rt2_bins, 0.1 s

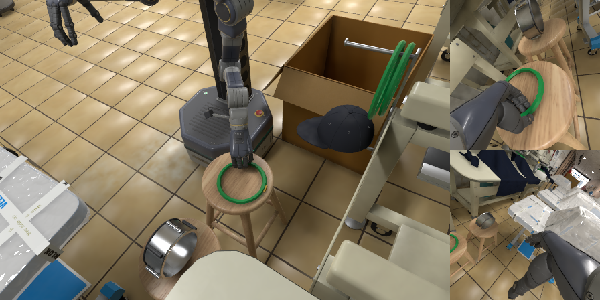R 479 7 976, -1 13 -99, 97 25 2, 96, tips 15 -12 123, 21 106 124, 4 106 125, -13 107 122, -28 104 102. L 379 370 486, 3 -4 -100, -82 -57 0, 11, tips 16 -31 124, 20 -59 125, 4 -56 125, -12 -59 120, -27 -53 109. Camera 831 771 1309, -45 -45 -77, -57 81 -14

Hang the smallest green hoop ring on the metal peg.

0 128 128 128 128 128 128 0 128 128 128 128 128 128 128 128 128 128 128 128 128 128 128 128 129 135 128 128 128 254 126 130 129 128 127 128 128 128 128 128 127 129 128 128 128
